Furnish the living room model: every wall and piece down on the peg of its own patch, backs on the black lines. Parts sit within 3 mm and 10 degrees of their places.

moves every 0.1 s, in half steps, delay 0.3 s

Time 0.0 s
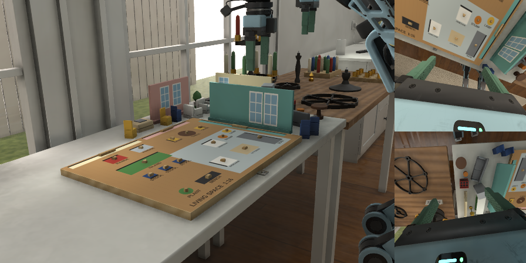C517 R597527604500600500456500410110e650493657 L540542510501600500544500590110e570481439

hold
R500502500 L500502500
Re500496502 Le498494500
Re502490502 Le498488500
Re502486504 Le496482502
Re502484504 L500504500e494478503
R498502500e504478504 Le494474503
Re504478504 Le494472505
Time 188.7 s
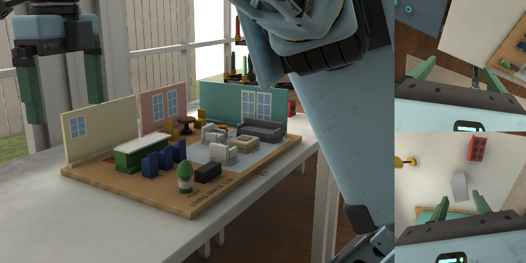C517 R562566593501600500595499470056e634511566 L454537384500600499542501591110e493479318

hold
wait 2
R498512498
R498526496502498500500
R498542498
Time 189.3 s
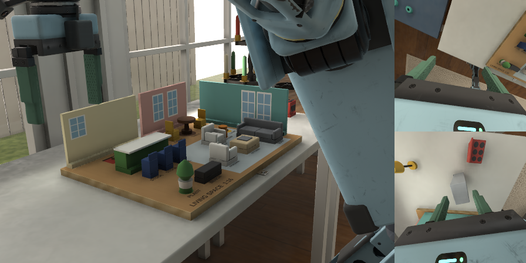C517 R562566594501600500595499468056e634511566 L454537384500600499542501591110e493479318

R500550500
R500550500
R500542500
R500528500
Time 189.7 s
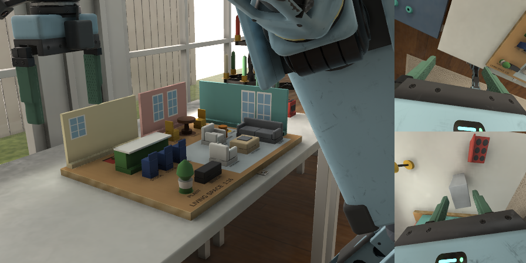C517 R562573594501600500595499469056e633511567 L454537384500600499542501591110e493479318

R500516500
R498508500
hold
hold
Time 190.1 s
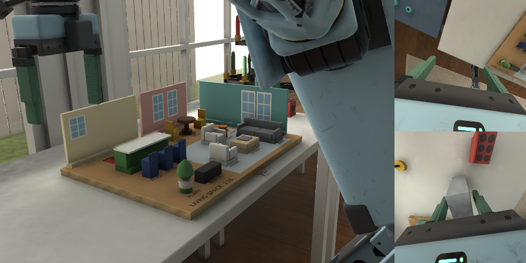C517 R562581594501600500595499469056e632511567 L454537384500600499542501591110e493479318

R502500500500500500479
hold
hold
hold
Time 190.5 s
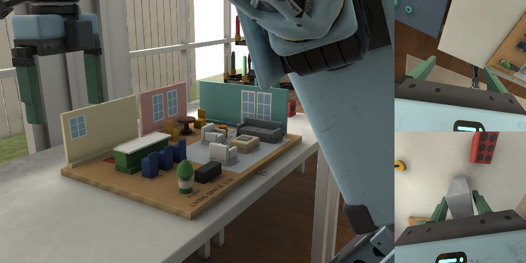C517 R562581594501600501595499469056e632511567 L454537384500600499542501591110e493479318

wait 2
R491486495500494500490
R483468486500486500500
R470446477500476500500
R461428470500470500500
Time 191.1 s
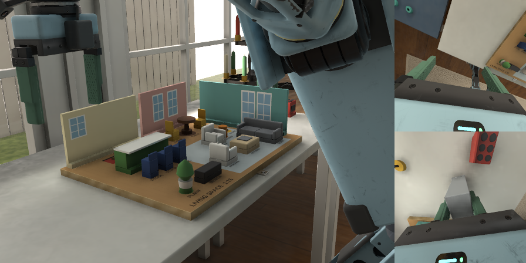C517 R562581594501600501595500469042e632511567 L454537384500600499542501591110e493479318

R454416464500464500500
R450412463500462500500
R448412461498460500500
R450412461500460500500
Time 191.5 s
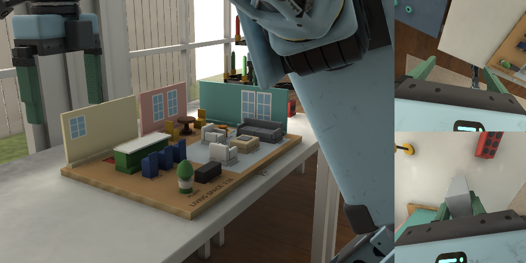C517 R556571589501600501599500485042e630510569 L454537384500600499542501591110e493479318

R450412463500460500500
R448414461500460500500
R441430455500454500500e427480519 Le500500500
R433450448500448500500e423476515
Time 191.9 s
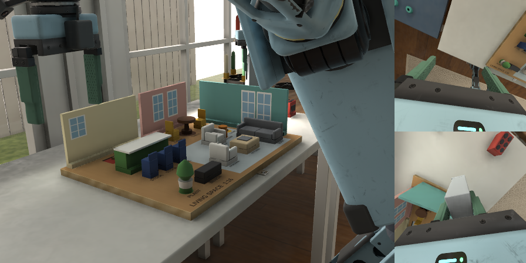C517 R545552581500600501599500514041e621510573 L454537385500600499542501591110e493479318

R426476443500442500500e419480512
R422500439500438498500e415488510
R420516439500436500500e414492504
R418522438500436500500
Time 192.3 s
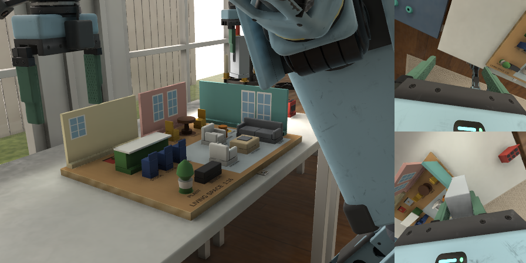C517 R533537571500600501588500547041e605506577 L454537385500600499542501591110e493479318

R418526440500438500500
R418530438498438500500
R420530437498436500500
R420530437500436502500
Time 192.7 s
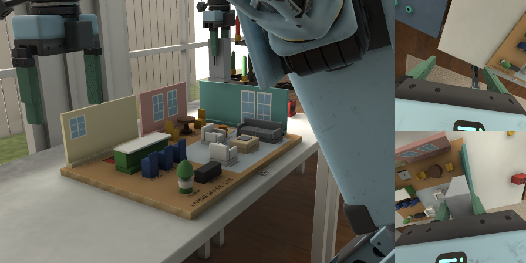C517 R516539558501600501557499582041e586504578 L454537384500600499542501591110e493479318

R420530439500436502500e411504472
R418532440500436500500e415504468
R418532438500436500500
R420532437500436500500
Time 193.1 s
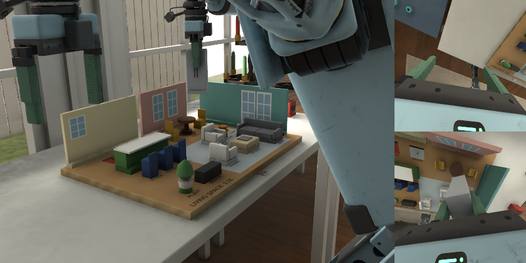C517 R498546544501600500513499599041e567506574 L454537385500600499542501591110e493479318

R420532439500438500500
R420536441500438502500
R428552445500444502500
R439566454500452500500
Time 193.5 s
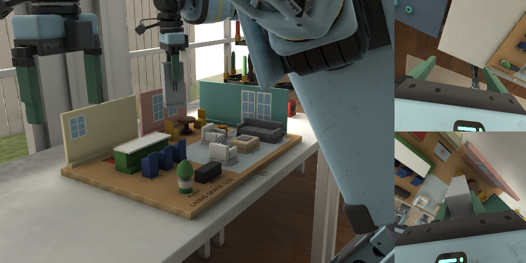C517 R480553531501600501465500594041e547507566 L454537384500600499542501591110e493479318

R452566464500462500500
R463554473498470502500
R476538482498480502500
R485524489500488500500
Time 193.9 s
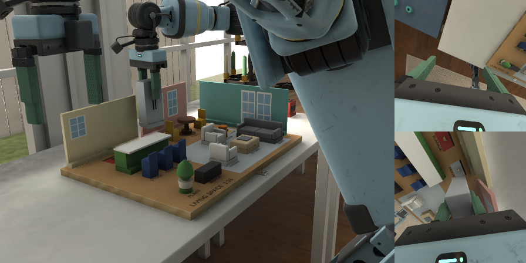C517 R465564519501600501430500572041e532512554 L454537384500600499542501591110e493479318

hold
hold
hold
R500500500498500502500
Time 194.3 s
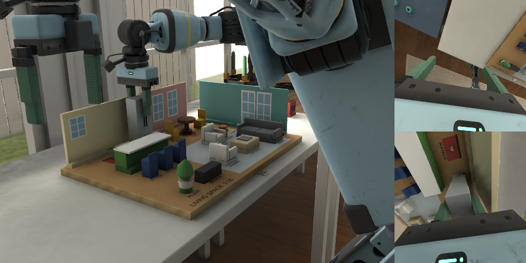C517 R459573515501600501419500559041e528517548 L454537384500600499542501591110e493479318

R500504500
R500508502
R500510500
R500510500
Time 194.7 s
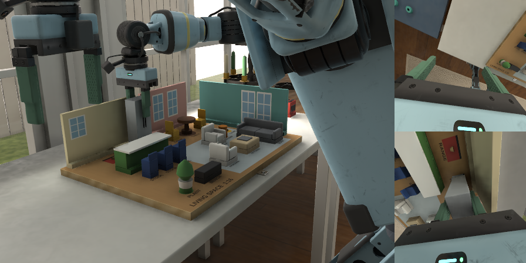C517 R459574515500600500419500559041e528517548 L454537384500600499542501591110e493479318

R500512498
R500510500
R500506500
R500502500
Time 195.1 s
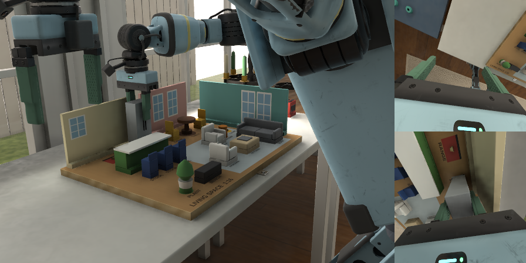C517 R459576515500600500419500558041e528518548 L454537384500600499542501591110e493479318

hold
hold
R500502500500500500514
hold
hold
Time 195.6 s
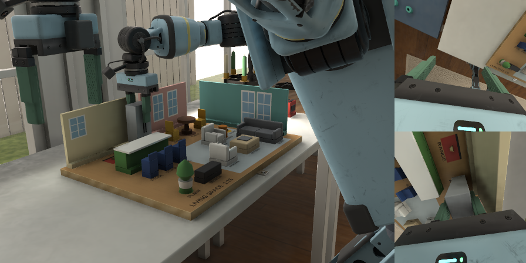C517 R459577515500600500419500558041e528519548 L454537384500600499542501591110e493479318

hold
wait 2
R502482504
R505462508
R507436511
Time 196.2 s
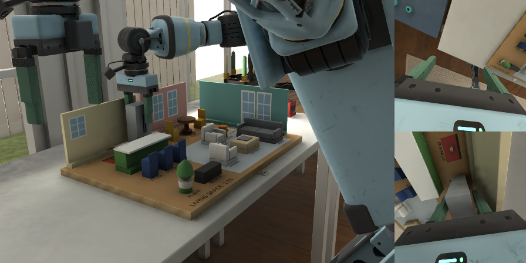C517 R459578515500600500419500558055e528519548 L454537384500600499542501591110e493479318

R514420519
R526424540
R540442560
R552470579e561480554
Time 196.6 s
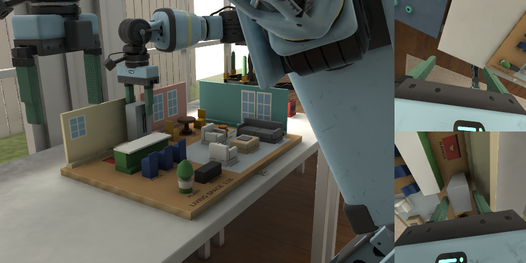C517 R460570516500600500419500558055e529516550 L454537384500600499542501591110e493479318

R557490589
R559500591
R559502591500500500490
R559504591
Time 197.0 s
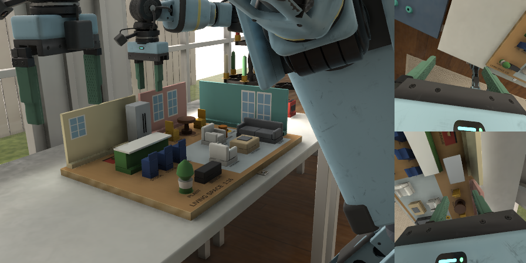C517 R468557528500600500419500559055e538509559 L454537384500600499542501591110e493479318

R559502591
R559502591
R559502591
R559502591
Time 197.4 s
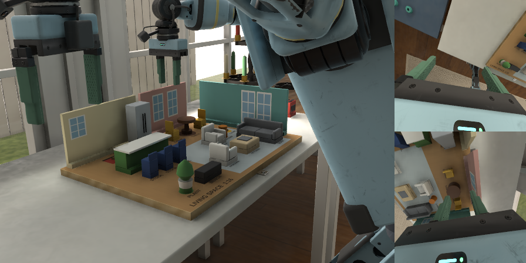C517 R480558548499600500419499559045e554510569 L454537384500600499542501591110e493479318

R559502591e562494516
R559502591
R559502593
R559510591502500498500
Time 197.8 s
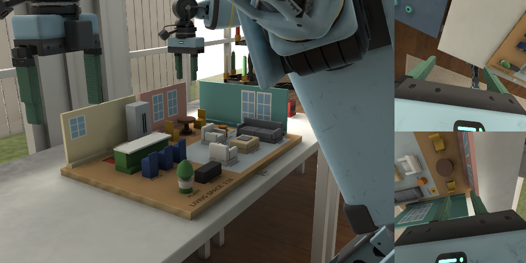C517 R493558567499600500419500558045e569511575 L454537384500600499542501591110e493479318

R559516591
R557524589
R555530587
R555534587
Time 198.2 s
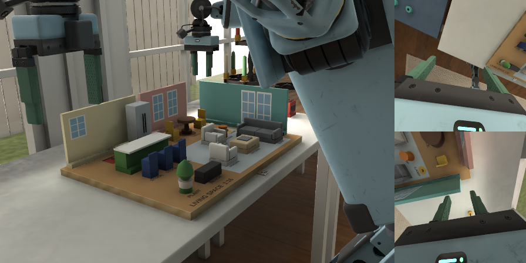C517 R506559587500600500419500558045e582510577 L454537384500600499542501591110e493478318

R557536587500502500500
R556536585
R554534583
R545530572
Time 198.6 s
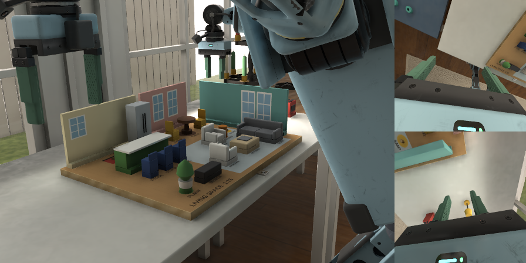C517 R518565606501600500419500558045e589512578 L454537384500600499542501591110e493478318

R536524559
R524516538
R514510523
R505504510
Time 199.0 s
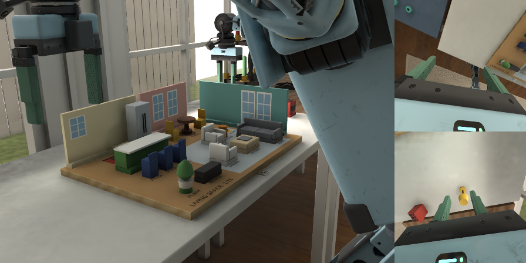C517 R530572624501600500419501559045e591514578 L454537384500600499542501591110e493478318

hold
R500500500
hold
R500502500
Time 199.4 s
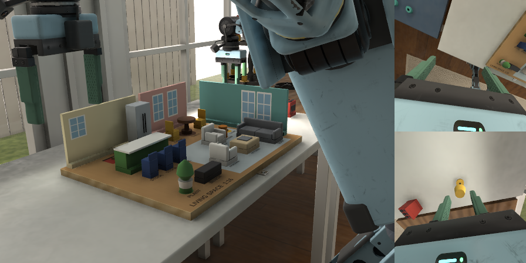C517 R533575630501600500419500559045e590515578 L454537384500600499542501591110e493478318

R500512498
R500524498e496500502
R500538498
R500548500
R500550500
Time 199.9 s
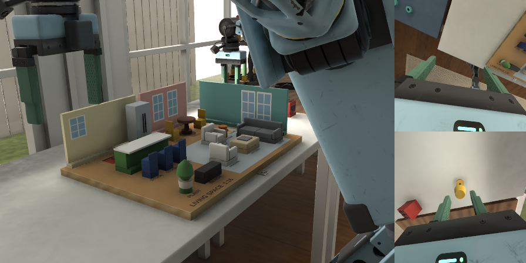C517 R533577629501600500419500559045e590516578 L454537384500600499542501591110e493478318

R500542500
R498528500
R500516500
R500506500
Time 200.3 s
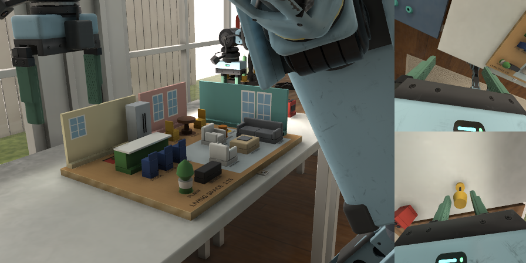C517 R533586629501600500419500559045e589518578 L454537384500600499542501591110e493479318

hold
hold
R500500500500500500479
hold
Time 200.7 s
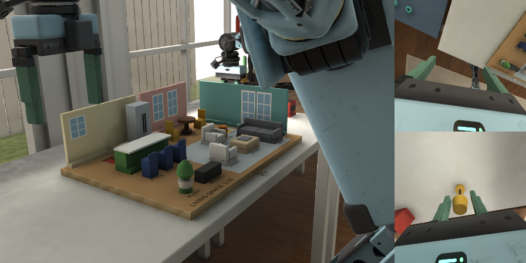C517 R533589629501600500419500559045e588519578 L454537384500600499542501591110e493479318

hold
hold
hold
R500500500500500500492
hold
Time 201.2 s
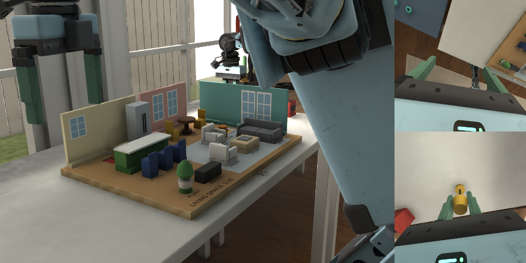C517 R533589629501600500419500559030e588519578 L454537384500600499542501591110e493479318

hold
R499488488
R495476472
R493458452
R492444434
R491434423
R490432419
